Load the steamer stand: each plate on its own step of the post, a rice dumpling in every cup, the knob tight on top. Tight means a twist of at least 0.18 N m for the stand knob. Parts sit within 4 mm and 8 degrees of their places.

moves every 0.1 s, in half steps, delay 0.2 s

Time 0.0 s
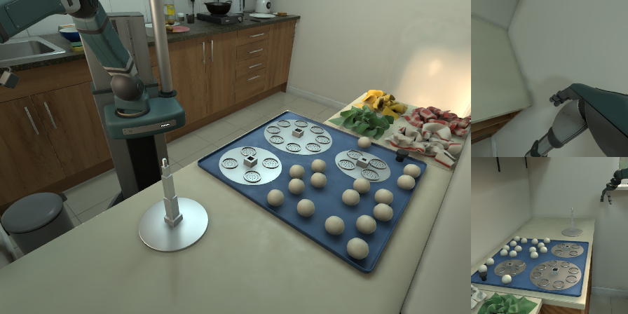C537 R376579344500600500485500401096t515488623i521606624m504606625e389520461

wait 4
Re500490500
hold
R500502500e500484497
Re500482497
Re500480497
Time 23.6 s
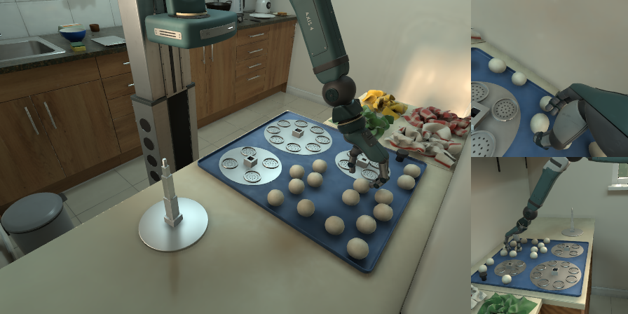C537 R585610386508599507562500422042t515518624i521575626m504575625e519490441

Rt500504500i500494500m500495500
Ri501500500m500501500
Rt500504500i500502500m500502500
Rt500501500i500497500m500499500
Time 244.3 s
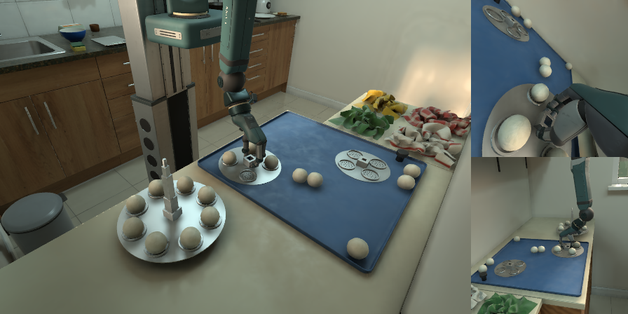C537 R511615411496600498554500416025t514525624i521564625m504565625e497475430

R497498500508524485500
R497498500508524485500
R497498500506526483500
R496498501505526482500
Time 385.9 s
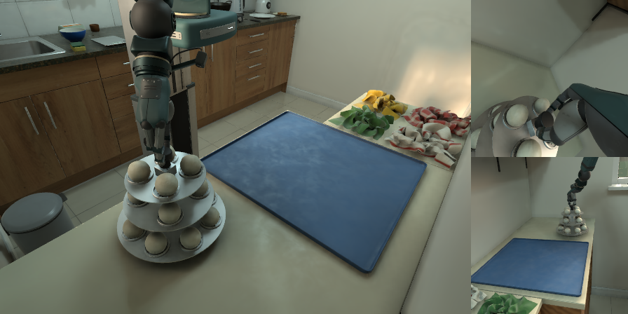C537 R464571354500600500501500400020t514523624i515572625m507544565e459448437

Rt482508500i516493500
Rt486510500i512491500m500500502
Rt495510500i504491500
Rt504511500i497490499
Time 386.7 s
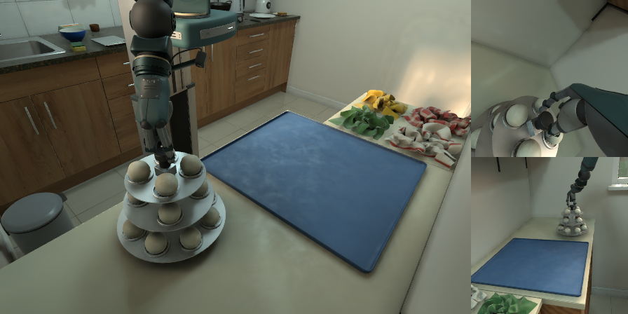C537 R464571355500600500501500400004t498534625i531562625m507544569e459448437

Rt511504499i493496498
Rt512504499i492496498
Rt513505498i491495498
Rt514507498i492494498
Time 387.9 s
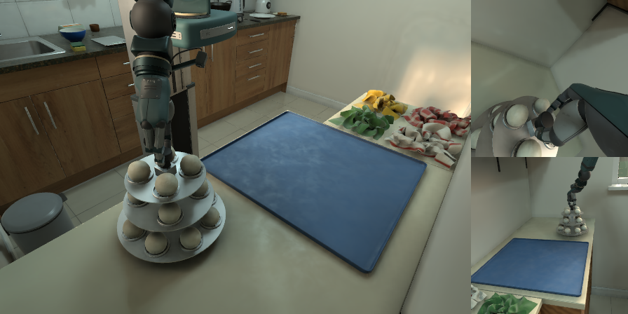C537 R464571354500600500501500400021t516522624i515573625m507544570e460448437

Rt483509500i517491500
Rt491510500i509491500
Rt501511500i501491499
Rt507511500i494490498
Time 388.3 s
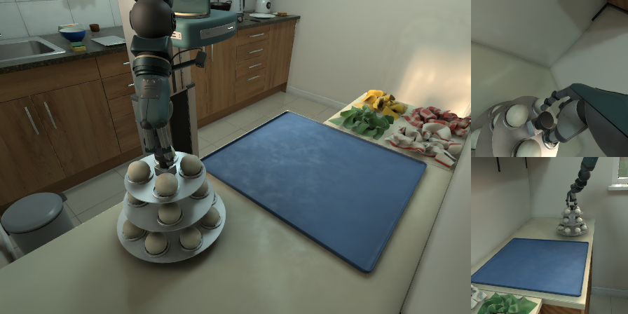C537 R464571354500600500501500400011t496529625i534566626m507544570e459448437

Rt509507500
Rt508505500i495494498
Rt509504500i495495498
Rt510504499i494496498
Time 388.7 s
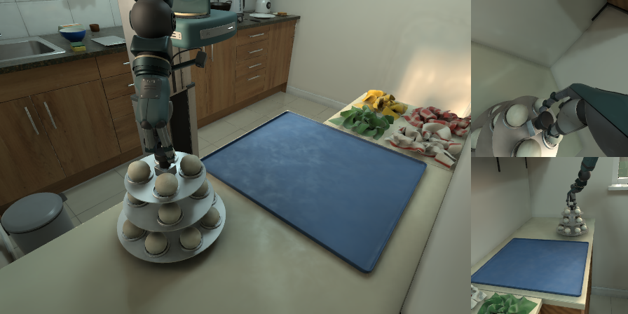C537 R464571355500600500501500400005t499533625i531562625m507544570e459448437

Rt512504499i493496498
Rt513505498i492496498
Rt513506498i491495498
Rt513508498i491494498
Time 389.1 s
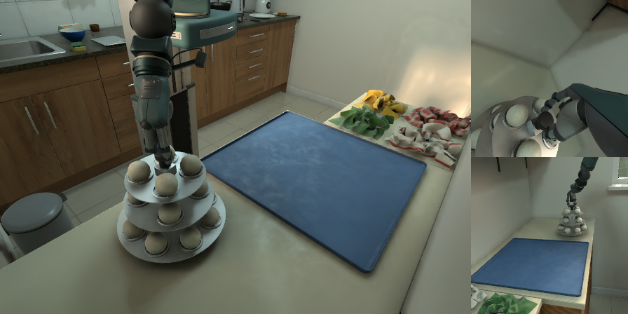C537 R464571354500600500501500400012t504528625i525566625m507544570e459448437

Rt512509498
Rt507500500i495501500
Rt505498499i498503500
Rt503496499i499505500
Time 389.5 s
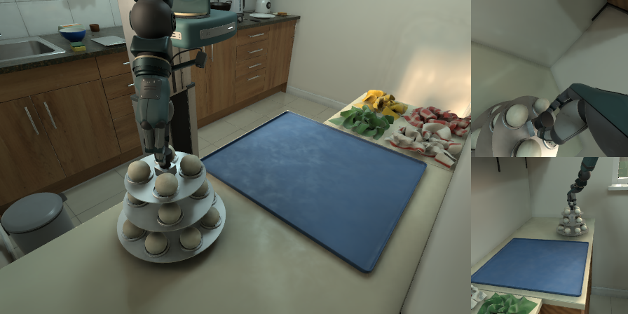C537 R464571354500600500501500400016t514525625i515569625m507544570e459448437

Rt499497500i501504500
Rt491499500i509501500
Rt483504500i515496500
Rt481509500i518492500
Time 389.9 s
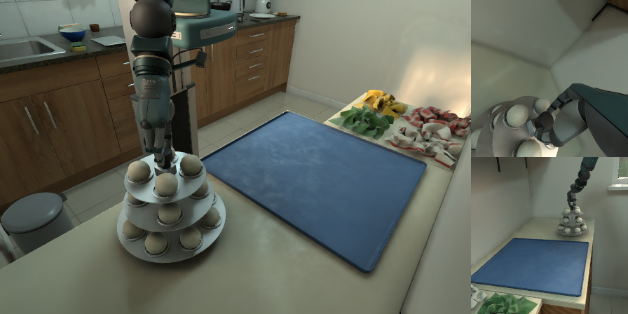C537 R464571354500600500501500400022t514522625i516574626m507544570e460448437

Rt487510500i512491500
Rt497510500i504491499
Rt505511499i496490498
Rt508511500i494490498
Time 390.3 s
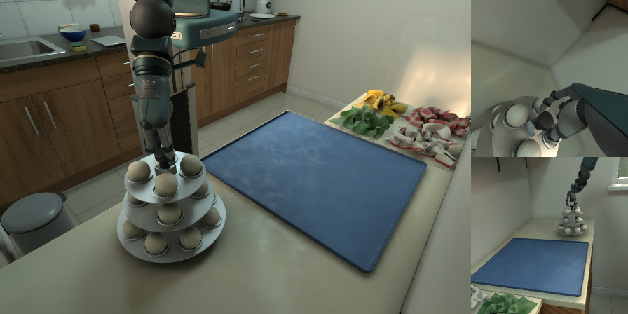C537 R464571354500600500501500400009t496531625i534564626m507544570e459448437

Rt508506500i495494499
Rt509504500i495495499
Rt510504499i494496498
Rt511504499i493496498
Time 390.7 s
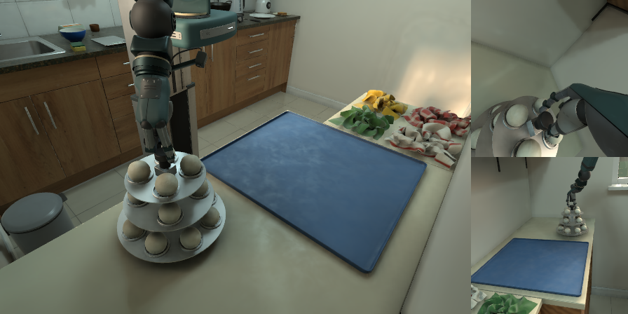C537 R464571354500600500501500400005t499533625i530562625m507544570e459448437

Rt512505498i492496497
Rt513506498i491496498
Rt514507498i492494498
Rt513508498i493493498
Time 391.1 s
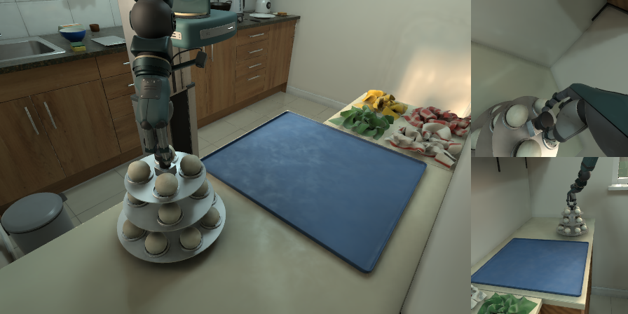C537 R464571354500600500501500400013t505528624i523567625m507544570e459448437

hold
Rt505499500i497502500
Rt503496499i498505500
Ri499505500
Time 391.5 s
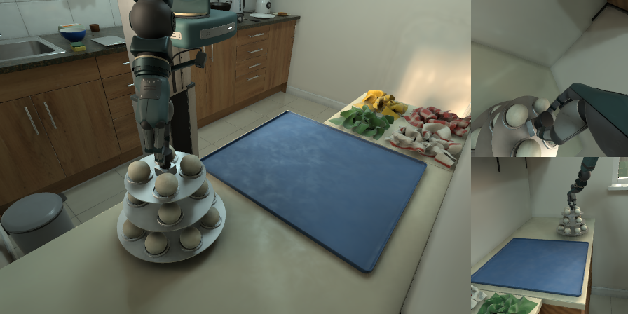C537 R464571354500600500501500400016t514525625i515569625m507544570e459448437

Rt495498500i505503500
Rt486502500i513499500
Rt481507500i518493500
Rt483509500i516491500
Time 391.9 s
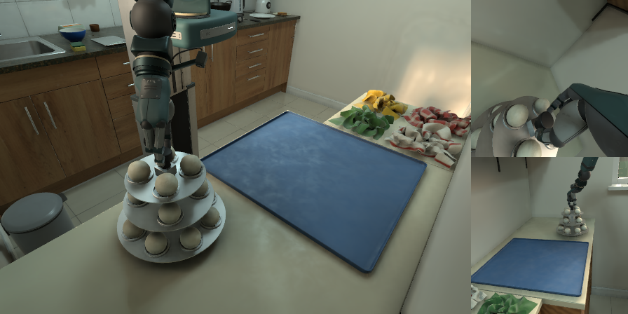C537 R464571354500600500501500400022t511522624i519573625m507544570e460448437

Rt492510500i507491500
Rt502510500i499490499
Rt508511500i494490498
Rt509507500
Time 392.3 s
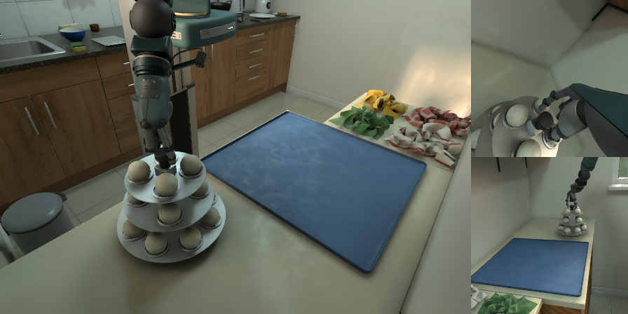C537 R464571354500600500501500400006t496532624i533563625m507544570e459448437

Rt508505500i495495498
Rt509503500i494495498
Rt510503499i493496498
Rt512504499i492496498
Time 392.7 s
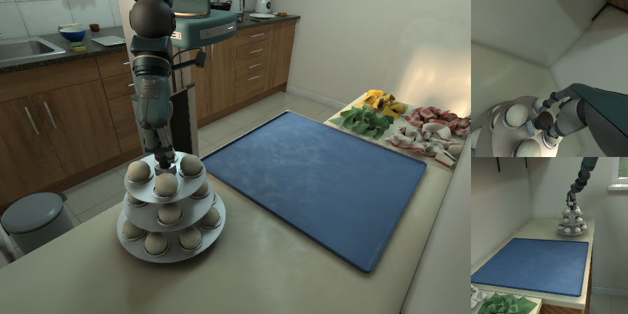C537 R464571354500600500501500400006t499532625i530562625m507544570e459448437

Rt513505498i492496498
Rt513506498i491495498
Rt512508498i492493498
Rt511509498
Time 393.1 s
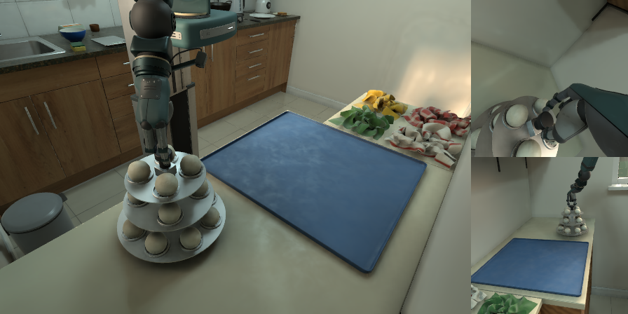C537 R464571354500600500501500400014t507527625i521568625m507544570e459448437

Rt506500500i496501500
Rt504497500i498504500
Rt503496500i499505500
Rt498497500i502504500
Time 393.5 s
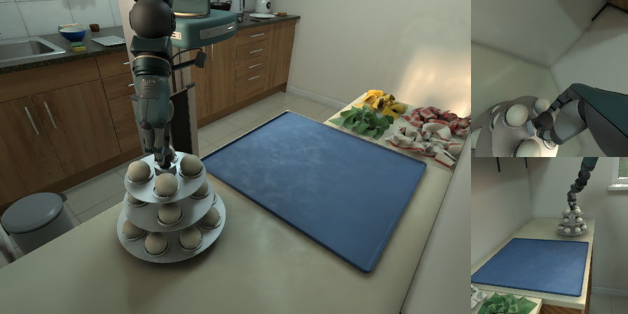C537 R464571354500600500501500400018t515524625i514570626m507544570e459448437

Rt490500500i510501500
Rt483505500i517495500
Rt482509499i518491499
Rt489510499i511491499
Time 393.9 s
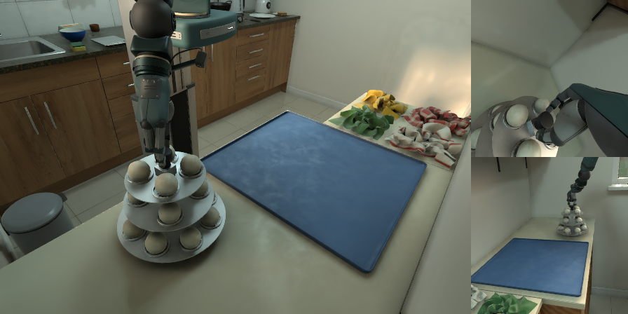C537 R464571354500600500501500400020t507523625i523573626m507544570e459448437

Rt498510499i502491499
Rt506510500i495490499
Rt508510500i494490499
Rt508505500i495494499
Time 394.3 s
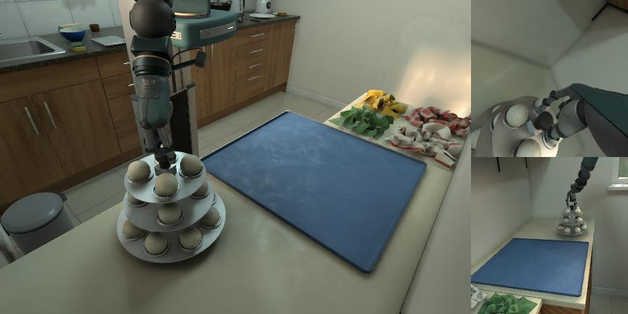C537 R464571355500600500501500400004t497533624i532562625m507544570e459448437

Rt509504500i495495498
Rt510504500i494496498
Rt512504499i493497498
Rt513504499i491497498
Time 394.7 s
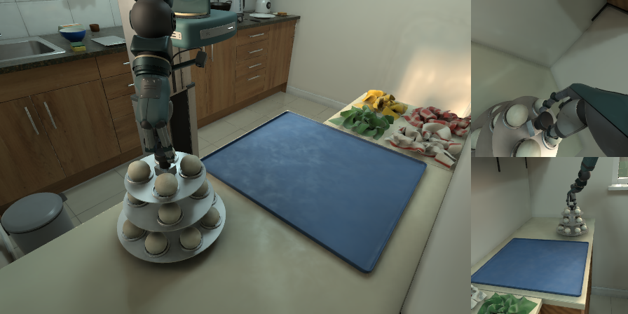C537 R464571354500600500501500400006t499532624i529562625m507544570e459448437

Rt515505498i491496498
Rt514506498i491494498
Rt514508498i493493498
Rt513509498
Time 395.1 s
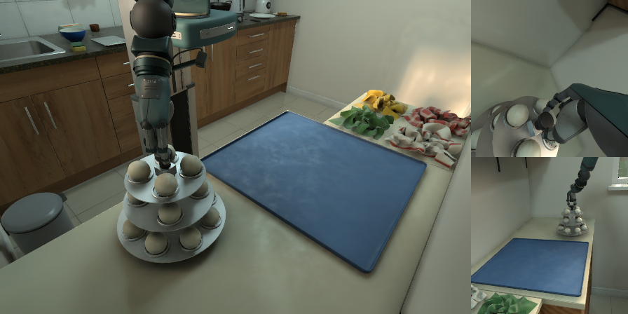C537 R464571354500600500501500400013t505527624i520567625m507544570e460448437

Rt510498500i496503500
Rt508496500i498506500
Rt503496500i499505500
Rt494498500i507503500
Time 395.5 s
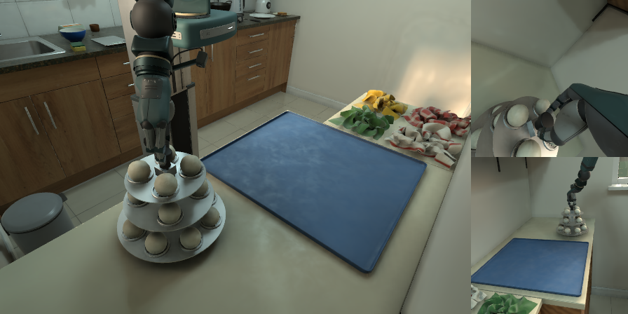C537 R464571354500600500501500400018t515524624i514571625m507544570e460448437

Rt485502500i514498500
Rt481507500i518493500
Rt485510500i514491500
Rt495510500i506490499
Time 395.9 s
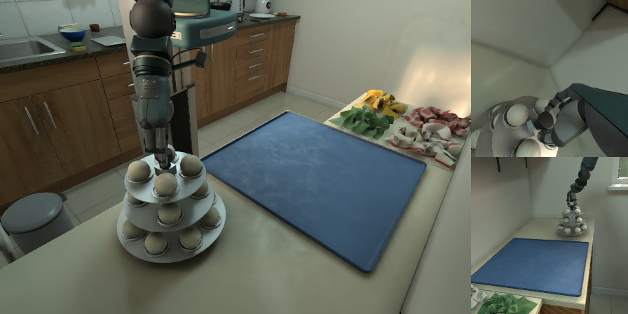C537 R464571354500600500501500400019t503524624i527571626m507544570e459448437

Rt504511500i498490499
Rt508511500i494490498
Rt508506500
Rt508505500i495495498
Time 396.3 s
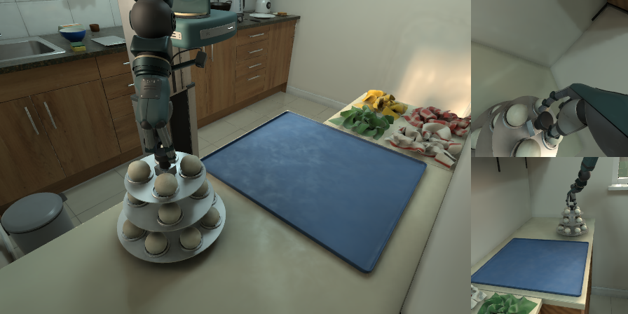C537 R464571355500600500501500400004t498533625i532561625m507544570e459448437

Rt509504499i494496498
Rt511504499i493496498
Rt513504499i492497498
Rt515504499i491497498
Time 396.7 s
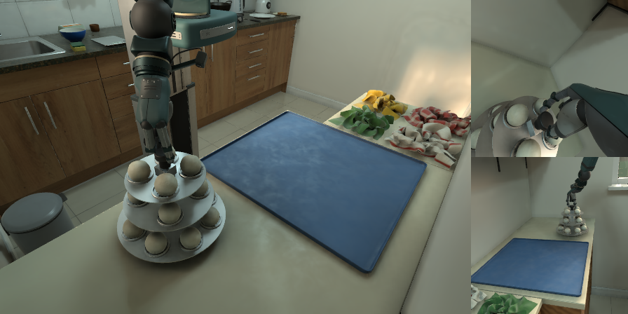C537 R464571354500600500501500400006t499532624i528563625m507544570e460448437

Rt516505499i491496498
Rt517506499i492495499
Rt516507499
Rt514497501i496503500
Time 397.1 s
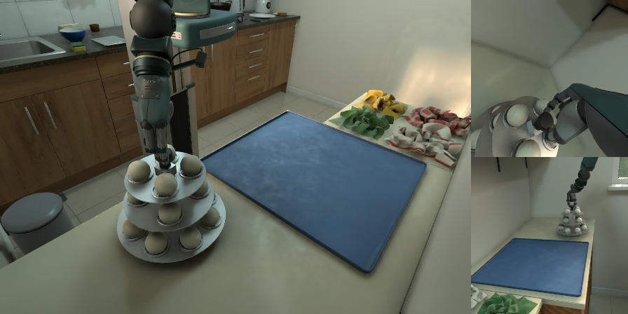C537 R464571354500600500501500400012t503528623i519567625m507544570e460448437

Rt512494501i497505500
Rt508495500i498506500
Rt498497500i503504500
Rt488501500i511500500
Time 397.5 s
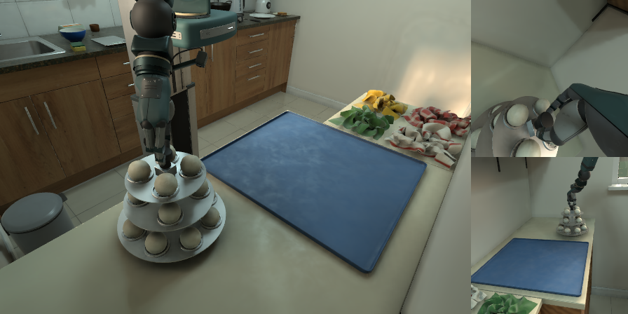C537 R464571354500600500501500400020t516523625i514572625m507544570e460448437

Rt481506500i517494500
Rt482509500i517491500
Rt490510499i509491499
Rt500510500i500490499
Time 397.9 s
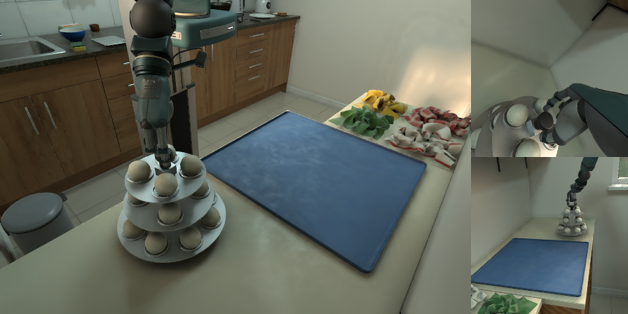C537 R464571354500600500501500400016t499526625i531569626m507544570e460448437

Rt507511500i494490498
Rt509507501
Rt509505500
Rt509504500i495495499
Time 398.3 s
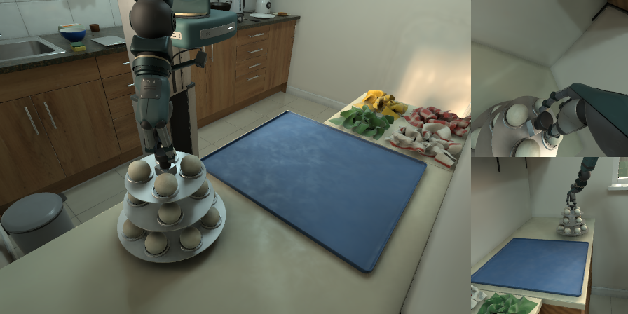C537 R464571354500600500501500400004t497534624i531562625m507544570e459448437

Rt511503499i494496498
Rt512503499i492496498
Rt514502499i491497498
Rt516503499i491496498
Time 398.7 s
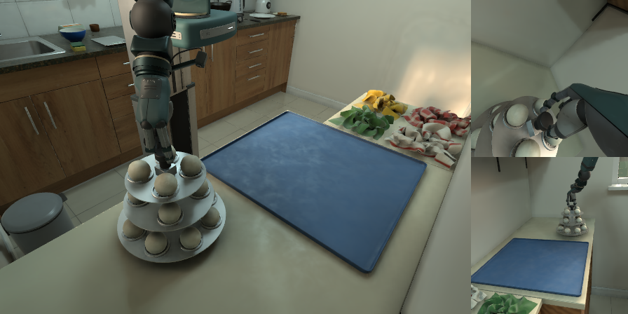C537 R464571354500600500501500400006t499533623i527563625m507544570e460448437

Rt517505499i492495498
Rt517507499i494494498
Rt513507499
Rt512503500i498497499
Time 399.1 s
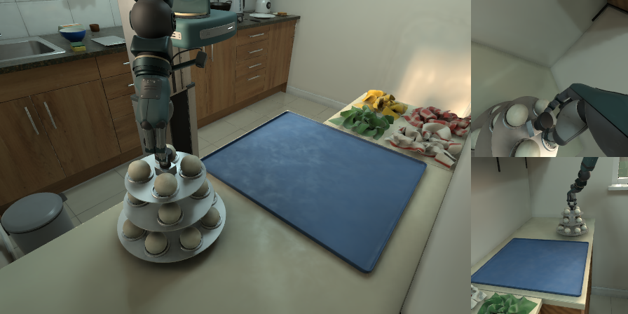C537 R464571354500600500501500400013t505528623i517567625m507544570e460448437

Rt511497501i498504500
Rt511494501i498507500
hold
Rt502497500
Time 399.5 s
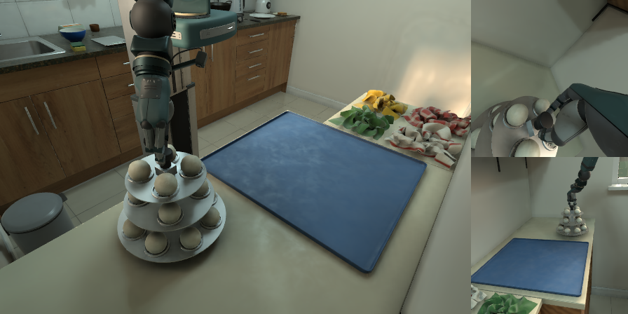C537 R464571355500600500501500400018t514524624i515571625m507544570e460448437

Rt499499500i500501500
Ri501500500
Rt501500500i500499500
Rt500499500i501499500m500500503
Rm500500505
Rt499499500
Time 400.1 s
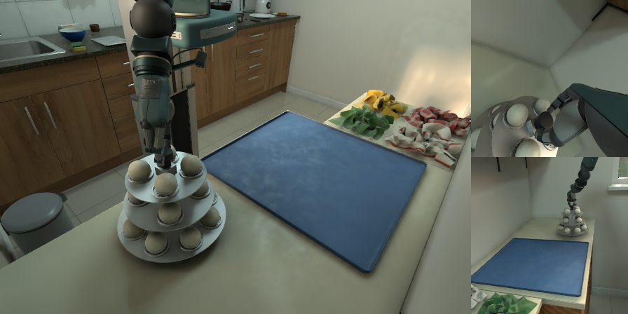C537 R464571354500600500501500400023t516521624i514574625m507544570e459448437

R500492500
R500478500t499498500i500501500
R499470514t500486500i500513500
R499466537t500484500i500515500
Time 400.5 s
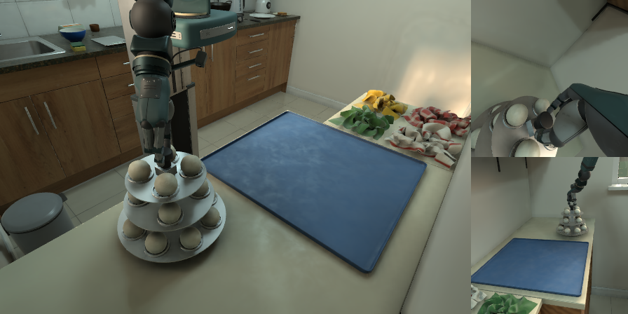C537 R464570354500600500501500400023t515521624i515574625m507544575e459447438

R498468562i500513500
R497472582
R496474593
R496476596
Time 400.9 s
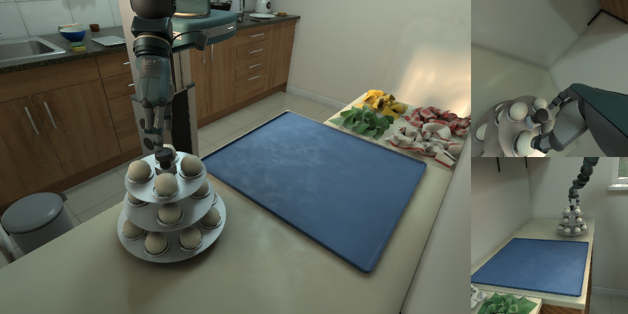C537 R464563364500600500501500400045t515506625i515588625m507544575e459438448

R496476593
R495476589501502499500
R496482572
R498488548
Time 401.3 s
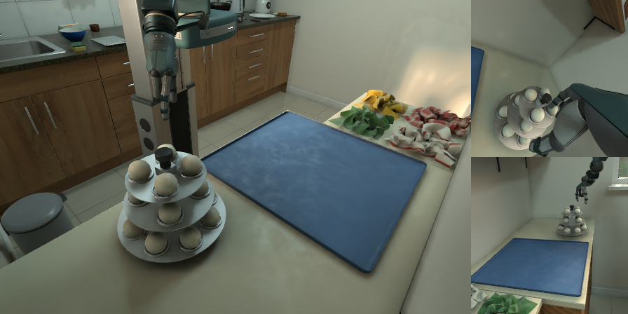C537 R463557385500600499500499400047t515504624i515589625m507544575e459429463

R500494524
R500498508
hold
hold
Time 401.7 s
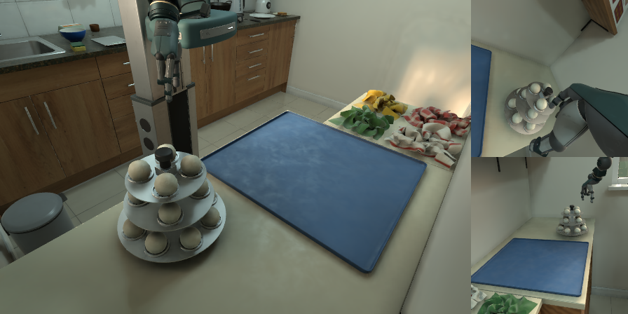C537 R463555394500600500500500400047t515504624i515589625m507544575e459427469

hold
hold
hold
hold
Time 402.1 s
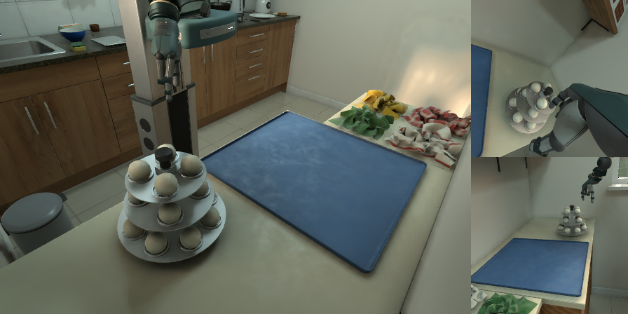C537 R463555394500600500500500400047t515504624i515589625m507544575e459427469

hold
hold
hold
hold
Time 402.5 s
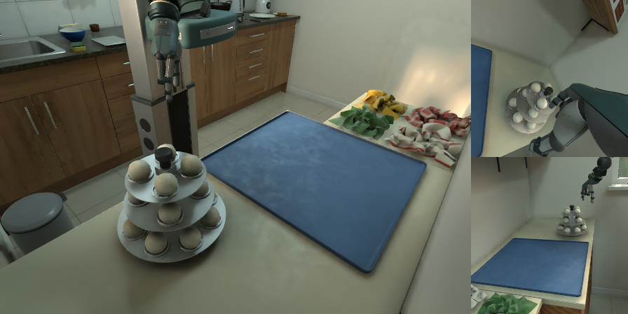C537 R463555394500600500500500400047t515504624i515589625m507544575e459427469

done
